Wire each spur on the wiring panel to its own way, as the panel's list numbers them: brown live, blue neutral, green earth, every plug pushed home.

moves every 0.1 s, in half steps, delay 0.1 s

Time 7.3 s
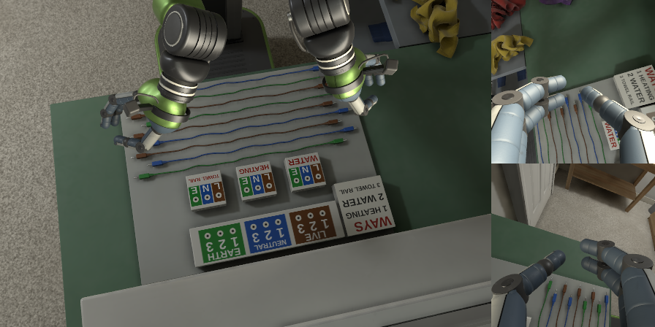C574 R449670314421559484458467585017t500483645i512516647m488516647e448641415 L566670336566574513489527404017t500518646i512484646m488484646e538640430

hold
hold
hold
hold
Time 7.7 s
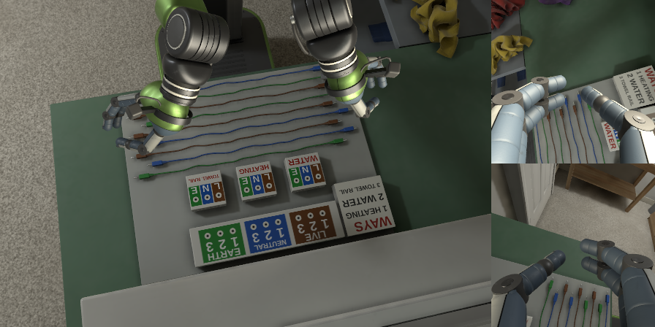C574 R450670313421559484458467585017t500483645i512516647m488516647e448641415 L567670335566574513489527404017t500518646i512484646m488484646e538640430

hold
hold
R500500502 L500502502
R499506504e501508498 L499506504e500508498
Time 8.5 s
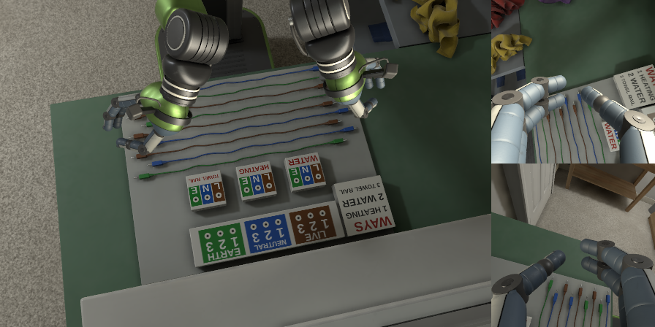C574 R449674314421559484458467585017t500483645i512516647m488516647e448645415 L567673335566574513489527404017t500518646i512484646m488484646e538643430

R500564502e501556498 L500564502e500556498
R500566502e500558498 L500568502e500558498
R499562502e500558498 L499564504e500558498
R499558502e501558498 L499558502e500558498
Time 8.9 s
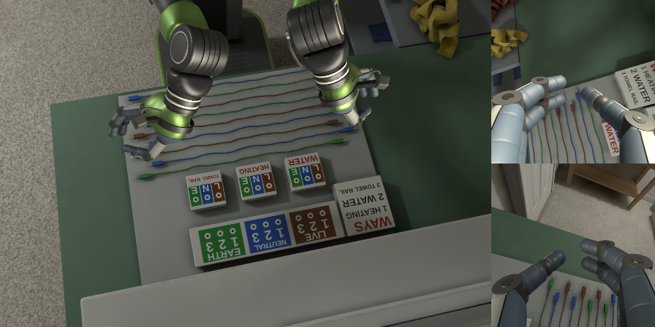C574 R450684313421559484458467585017t500483645i512516647m488516647e448654415 L567683335566574513489527404017t500518646i512484646m488484646e538653430

R499560502e501558498 L499558502e500558498
R500558502e501558498 L500556502e499558496
R500558502e501558498 L500558502e500558498
R500558502e501558498 L500558502e500558498
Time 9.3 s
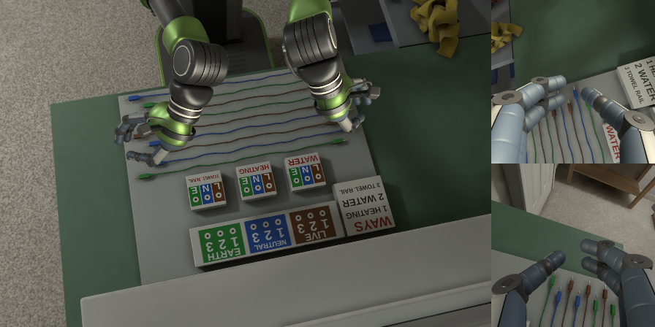C574 R449692314421559484458467585017t500483645i512516647m488516647e448661415 L567692335566574513489527404017t500518646i512484646m488484646e538659430

R500556502e501558498 L500556502e499558496
R499556502e501558498 L499558502e499558496
R499558502e501558498 L499558502e500558498
R499556502e501558498 L499556502e499558496
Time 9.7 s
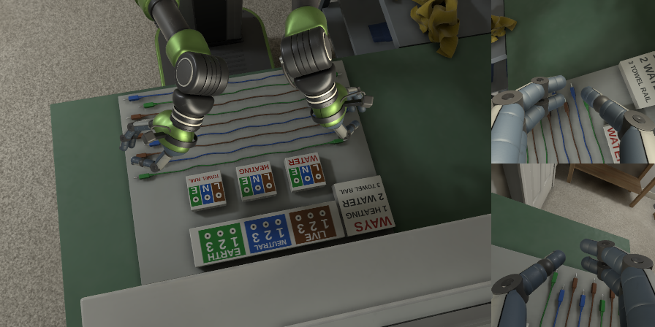C574 R450701314421559484458467585017t500483645i512516647m488516647e448670415 L567701335566574513489527404017t500518646i512484646m488484646e538669430

R500558502e501558498 L500556502e500558498
R500556502e501558498 L500556502e500558498
R500558502e501558498 L500558502e500558498
R500556502e501558498 L500556502e499558496
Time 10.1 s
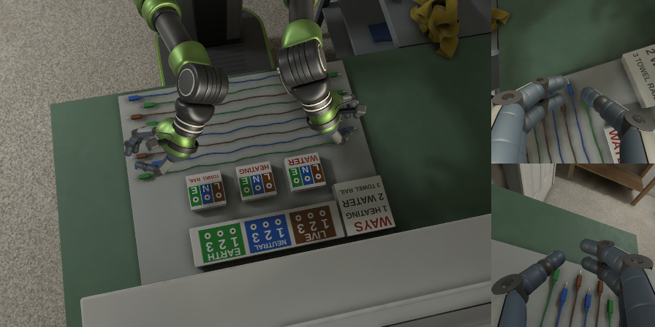C574 R450710314421559484458467585017t500483645i512516647m488516647e448679415 L567710335566574513489527404017t500518646i512484646m488484646e538678430

R500558502e501558498 L500558502e500558498
R499558502e501558498 L499558502e500558498
R499556502e501558498 L499556502e499558496
R499556502e501558498 L499556502e499558496
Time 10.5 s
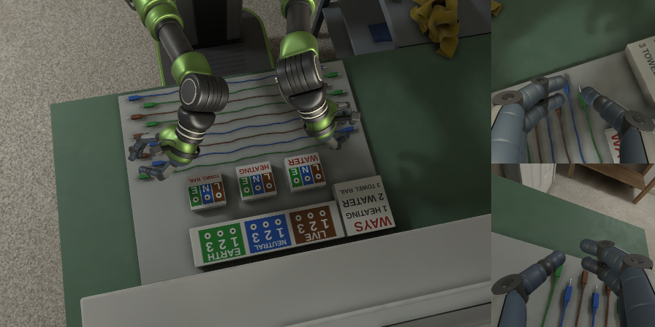C574 R450720314421559484458467585017t500483645i512516647m488516647e448688415 L567719335566574513489527404017t500518646i512484646m488484646e538687430

R500556502e501558498 L500556502e499558496
R500554502e501558498 L500554502e499558496
R500548502e501558496 L500548502e501556496
R500538500e501550496 L500538502e501550496
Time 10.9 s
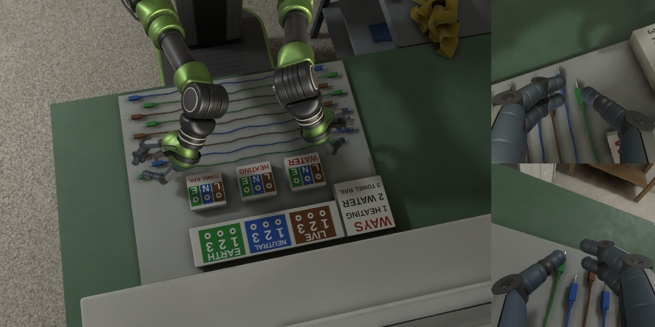C574 R450730314421559484458467585017t500483645i512516647m488516647e448700415 L567729335566574513489527404017t500518646i512484646m488484646e538699430

R500524500e501534496 L500526502e499534496
hold
R499504502
hold
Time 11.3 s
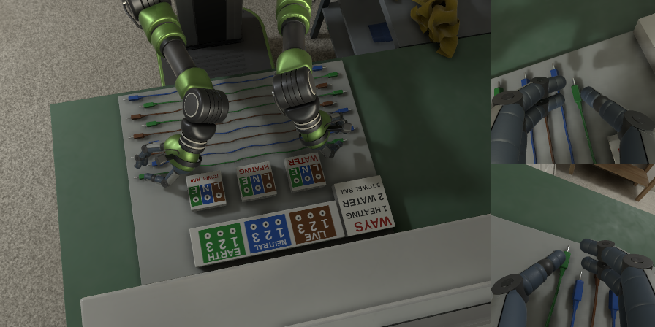C574 R450733313421559484458467585017t500483645i512516647m488516647e448704415 L567733335566574513489527404017t500518646i512484646m488484646e538703430

hold
R497518497 L500518502501498494500
R496534493 L500534502503498487500
R496542491 L500540502503498487500
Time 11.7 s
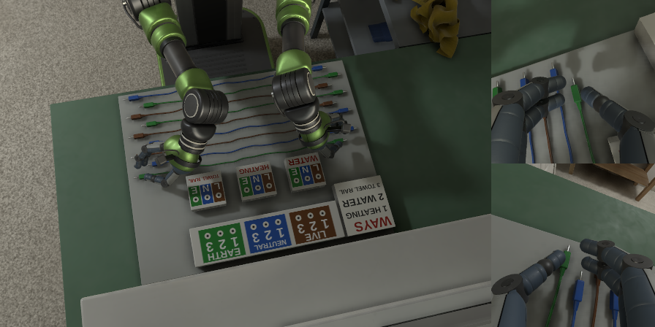C574 R449736313421559484458467585017t500483645i512516647m488516647e448704414 L567736336567572514490528405017t500518646i512484646m488484646e538703430

R497538495 L500536502
R498528499 L500528502
R500522502 L500522502500500498500
R500514502 L500516502
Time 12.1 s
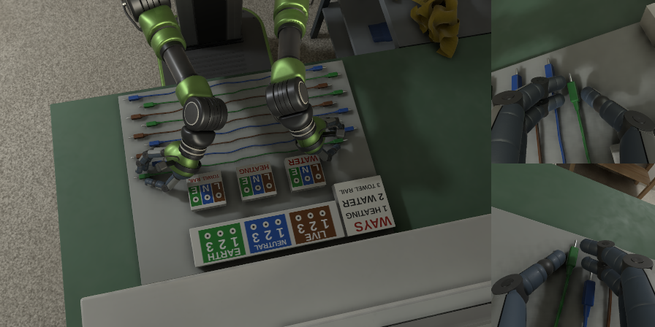C574 R449741312421559484458467585016t500483645i512516647m488516647e448704414 L567740335570570515492529405016t500517645i512484646m488484646e538703430

R500512502
hold
Rt500503501i500495500m500495500 L499510504t500497500i500504500m500504500
Rt500503501 L499510504t500496500
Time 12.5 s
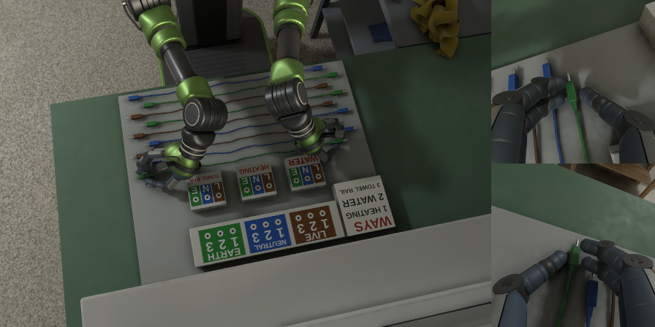C574 R449741312421559483458468585014t500485645i512516647m488516647e448704414 L567741335571569514492528404015t500516645i512484646m488484646e538703430

Rt500503501i500494500m500494500 Li500505500m500505500
R498510509502502500500t500504501i500494500m500494500 Lt500496500i500505500m500505500
Rt500505500i500494500m500493499 Li500505500m500505500
Rt500506500i500494500m500492499 Lt500496500i500505500m500505500
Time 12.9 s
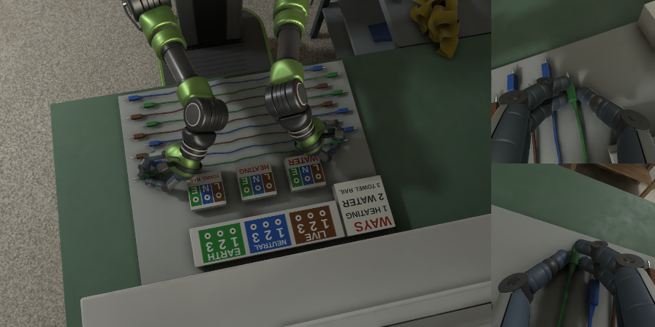C574 R449741312421558483458468585004t500489646i512508647m488511648e448704414 L567741335571569514491529405005t500512645i512490647m488489646e538703430

Rt500508496i500494497m500492497 Lt500501500i500505500m500499500
Rt500522487i500485491m500481491 Lt500499500i500501500m500501500
Rt500533476i500476485m500470483 Lt500485493i500510495m500512495
Rt500533475i500477485m500466480 Lt500472483i500520488m500523489
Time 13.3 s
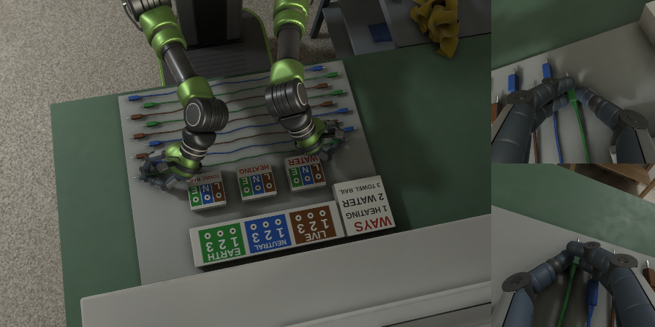C574 R449741312420558484459468585000t500493644i512500643m488512647e448704413 L567741335571569515491529405003t500512645i512494646m488489646e538703429

R497508507t500531478i500480487m500465479 Lt500466475i500526483m500532482
R497504507t500530479i500482488 L499502504t500470478i500520487m500533481
R497498507 L499496504t500472480
R499488506m500464478 L497486505t500472481m500534480
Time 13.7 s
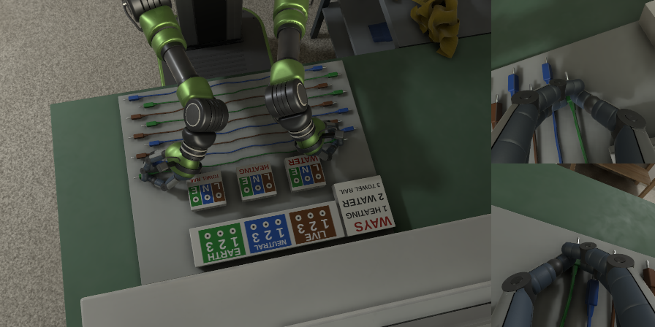C574 R449741312421559484459467585000t500495643i512497642m488512647e448704413 L567741335571569515491529405000t500505642i512503641m488488646e538703429

R502476508 L497476505
R503464505t500528481i500484489m500465479 L495464503t500474483i500515490m500533481
R505460505t500523486i500488493m500469483 L494462501t500479488i500511494m500529485
R503470503t500518490i500492495m500473486 L496470501t500484492i500507496m500525488
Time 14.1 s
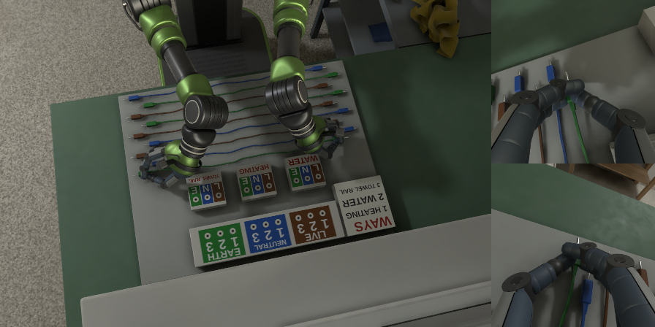C574 R449737312421559484459467585000t500495643i512497642m488512648e448704414 L567737335570570515491529405000t500506642i512503641m488488647e537703429

Rt500512494i500496498m500478489 L498482500t500489495i500503498m500521490
Rt500511495i500497498m500479490 Lt500490496i500502499m500519491
Li500503498
hold
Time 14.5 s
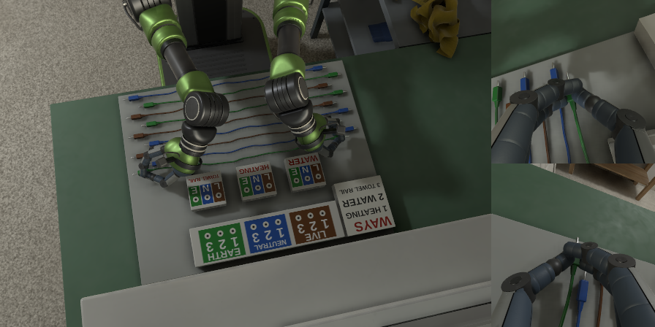C574 R450735312421559484459467585000t500493644i512499643m488512648e448704414 L566735335570570515491529405000t500507643i512501642m488488647e537703429

hold
R502486500496506493500 L498486500493494506500
R505472497490514482500 L497474497486488511500
R509456494483526471500 L494456493476480520500
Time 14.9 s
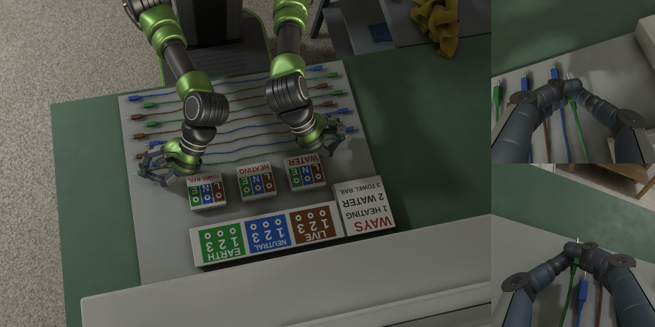C574 R450734312422561485460470587000t500493644i512499643m488512648e449704413 L566733335568572515493526404000t500507643i512501642m488488647e537703429

R510444491477532462500 L491446490469474526500
R512436489473538455500 L487438487464470531500i500504498m500520490
R511434485472540451500 L483436481463468533500
R504436483472542449500 L476438477461468536500
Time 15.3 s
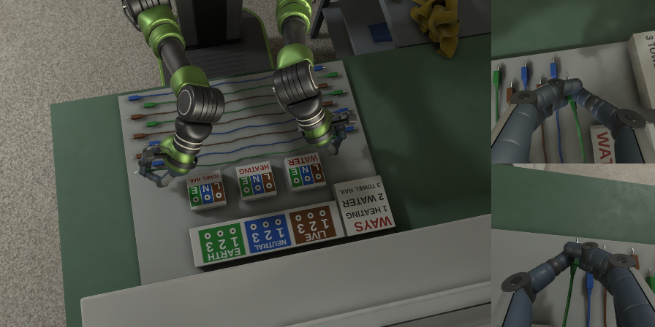C574 R452725311435576490473490596000t500493644i512499643m488512648e449702410 L564725333555583510505509401000t500507643i512501642m488488647e538702427

R498442476471542447500 L470442470461468538500
R496446472471542447500 L466444467461468538500
R491448469469540448500t500512495m500478489 L463448465462468540500
R491450469469540448500 L461450464462470540500
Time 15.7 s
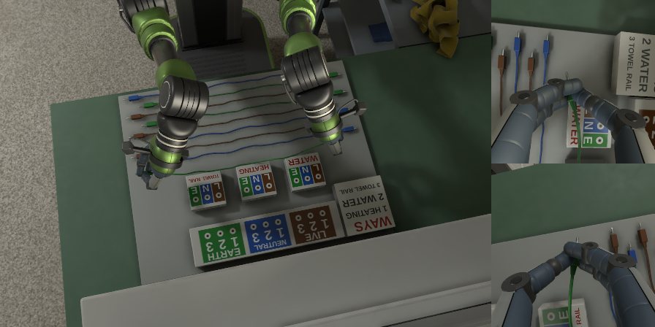C574 R452718307454588490492507599000t500493644i512499643m488512648e448701406 L559718328538593501520493402000t500507643i512501642m488488646e539701425

R488450468469540448500 L461452464462470540500
R489452470469540446500 L460454462462470540500
R488456468469540446500 L460456462462470542500
R488460468469538446500 L458460460462470542500
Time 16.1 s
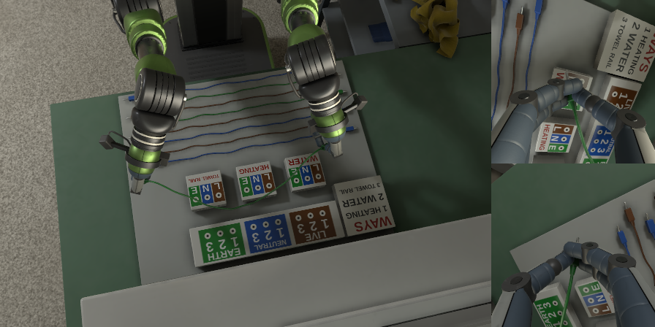C574 R451711302478596482518523596000t500493644i512499643m488512647e446700403 L553710322518597486539480410000t500507643i512501642m488488646e539699422

R490464467471536445500 L456464461463472543500
R490468467469536446500 L456468461463474545500
R488472466469536444500 L456470459461474546500
R490474467469536444500 L456474459463474545500
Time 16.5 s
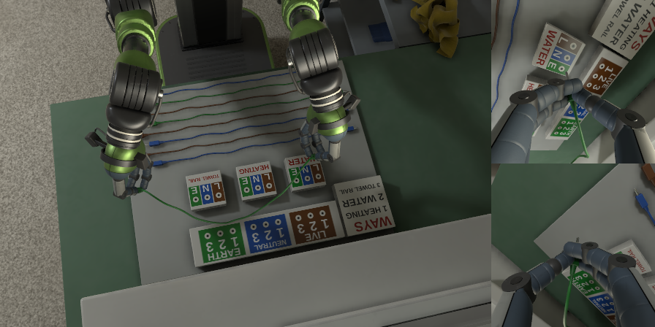C574 R450705295504594466547528583000t500493644i512499643m488511647e442700403 L545704314496594466559474424000t500507643i512501642m488488646e539699422

R490474467469534446500 L451476458463476545500
R494480473472530451500 L443482456466476541500t500490496m500521490
R497486480476524458500 L431488450469478536500
R502496491483516469500 L413500444473480527500
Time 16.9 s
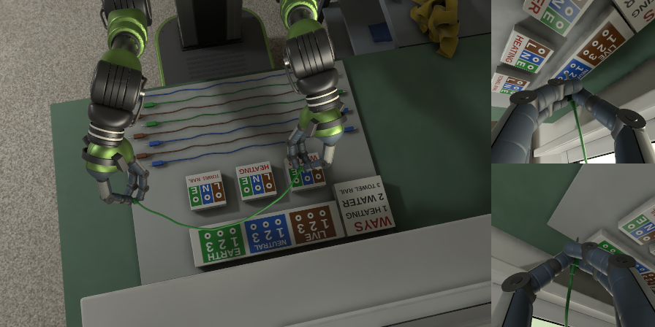C574 R450701290522584450568524569000t500493644i512499643m488511647e439701405 L536701306482583448574477437000t500508644i512501642m488489646e538700423

R507506503489508480500 L395508436477482518500
R513512511493500489500 L379518431482484510500
R516518517497496495500 L370522427485484506500
R519520520500494498500 L366526428486486503500
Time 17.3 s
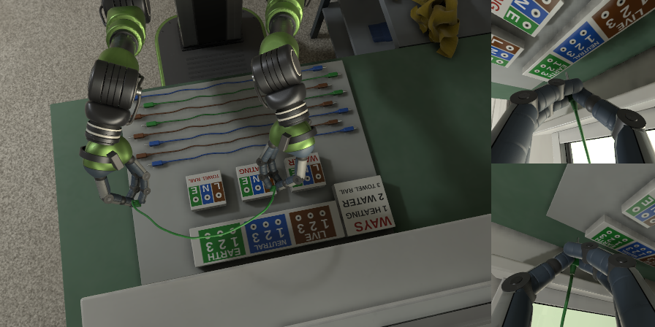C574 R451703290527579445572521567000t500493644i512499643m488511647e438703408 L518703295481576438582477447000t500508644i512502642m488489646e531697418

R519520522500494500500 L364526429486486501500t500485493i500507497m500524488
R519520522500494500500t500512495m500478488 L369530432486486501500t500481490i500510494m500526485
R517520521500494500500 L378534436488488501500t500478487i500512492m500529483
R514514517500494500500 L402544449490490500500t500475485i500514491m500532481
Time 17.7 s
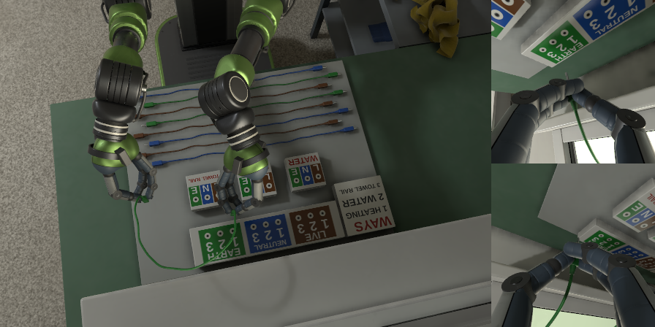C574 R454706293529579446569521569000t500492645i512498642m488511647e438704412 L498708284486571432586474455000t500507643i512503641m488489646e520689410

R511510512 L428556463492492502500t500472482i500516489m500534478
R508506508 L458570479t500471481i500517489m500535477
R506502507500498500500 L479578490
L493574497t500476486i500512492m500533480
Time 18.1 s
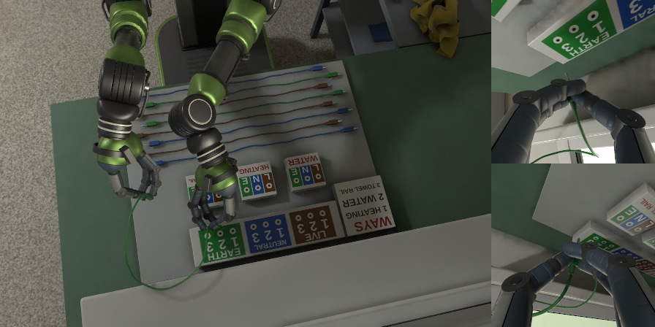C574 R455708295530579447568521570000t500492645i512498642m488511647e438705414 L489718278488569429587473459000t500507643i512505641m488489646e514683405

R503498503 L499566502t500481490i500508495m500529483
L501548504t500487495i500504498m500525487
L501530504t500491497i500501500m500522489
Lt500490496
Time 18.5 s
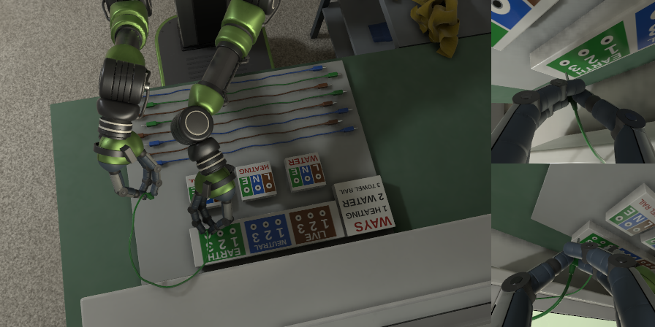C574 R455708295531579447568521570000t500492645i512498642m488511647e438705414 L488728278488569429587473459000t500508644i512504642m488490646e514682404

hold
hold
hold
hold
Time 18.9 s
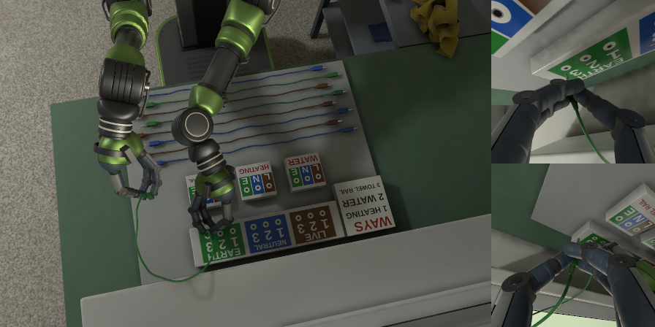C574 R455708295531579447568521570000t500492645i512498642m488511647e438705414 L488728278488569429587473459000t500509645i512503642m488490646e514681404

hold
R502498501 L502496501
hold
hold
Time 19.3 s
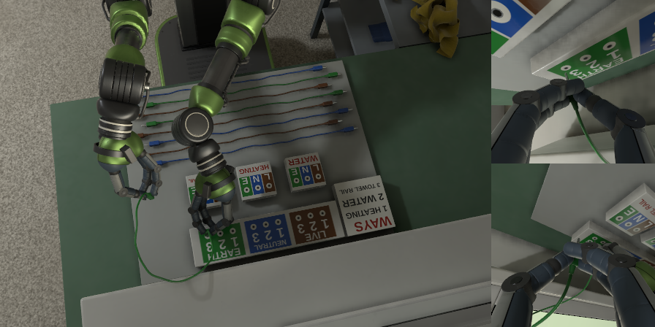C574 R455708295531579447568521570000t500492645i512498642m488511647e438705414 L488728278488569429587473459000t500509645i512503642m488490646e514681404

L503496503
R503496503
L503498503
hold
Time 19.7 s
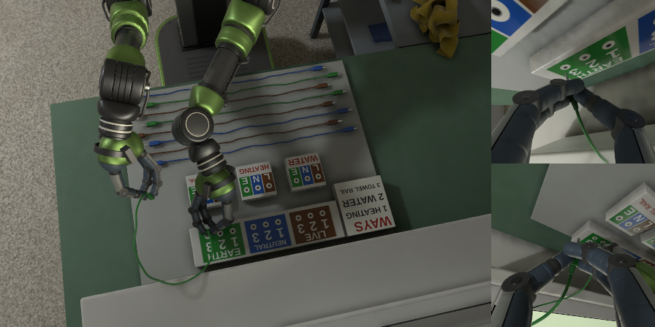C574 R455708295531579447568521570000t500492645i512498642m488511647e438705414 L488728278488569429587473459000t500509645i512503642m488490646e514681404

hold
L502502501501500498500
L502504500501500496500
L502506500
L502506501
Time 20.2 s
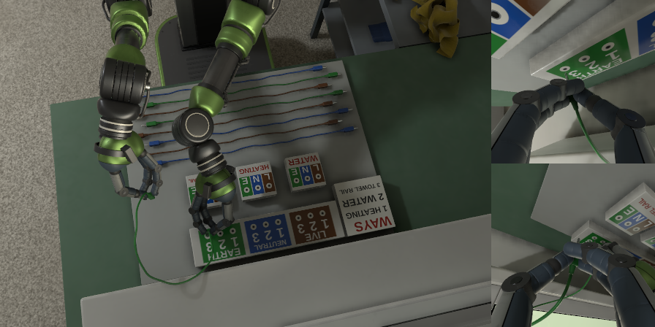C574 R456708295531579447568521570000t500492645i512498642m488511647e438705414 L489729278489570429587472459000t500509645i512503642m488490646e514681403

hold
L503502503
hold
L500502502
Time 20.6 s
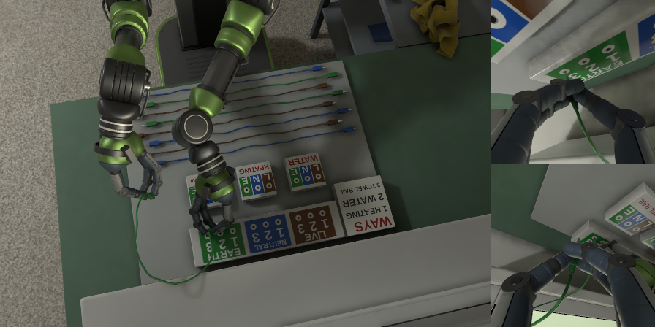C574 R456708295531579447568521570000t500492645i512498642m488511647e438705414 L489730278489570429587472459000t500509645i512503642m488490646e514680403

L500502502
L500504502
L499506502
L498506500
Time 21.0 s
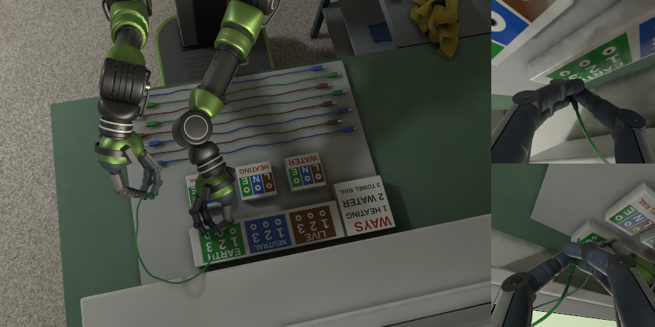C574 R456708295531579447568521570000t500492645i512498642m488511647e438705414 L489731278489570429587472459000t500509645i512503642m488490646e513680403

hold
Lt500486494i500504497m500522488
Lt500482491i500507495m500525486
L500502502t500479489i500510494m500528484
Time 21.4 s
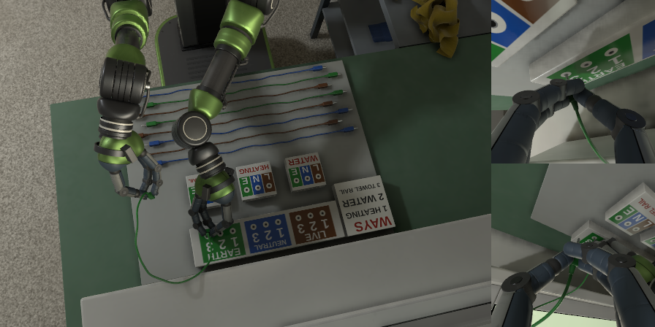C574 R456708295531579447568521570000t500492645i512498642m488511647e438705414 L488731278489570429587472459000t500509645i512503642m488490646e513679402

Lt500475485i500512492m500530481
Rt500512495m500478488 Lt500473483i500514491m500533479
L500502502t500470480i500516489m500535476
L499506502t500471481
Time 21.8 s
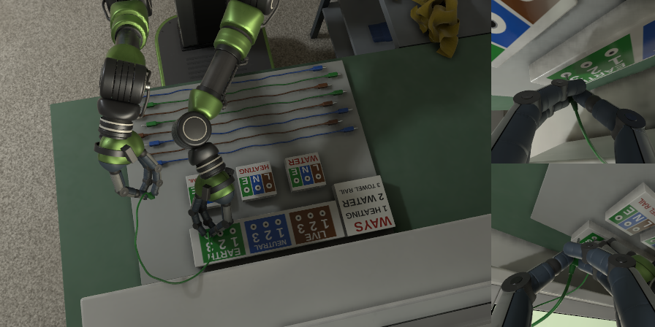C574 R456708295531579447568521570000t500492645i512498642m488511647e438705414 L488731278489570429587472459000t500508644i512505641m488490646e513679402

L498510500m500536476
L498516500
L499522502
L501530504
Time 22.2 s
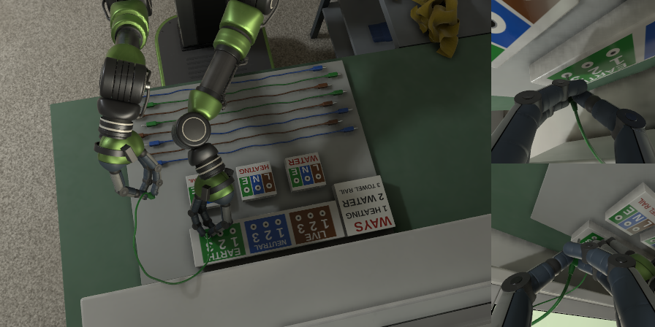C574 R456708295531579447568521570000t500492645i512498642m488510647e438705414 L488731277489569429587472459000t500507643i512506640m488490646e513678402

L501532504
L503536503
L505538503t500468477m500531483
L504524499
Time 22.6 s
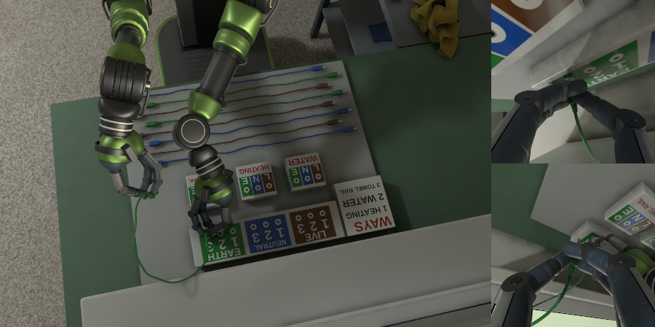C574 R456708295531579447568521570000t500492645i512498642m488510647e438705414 L488735277489569429587472459000t500507643i512507640m488490646e512676400

hold
L503508503
L503500503
L503498503
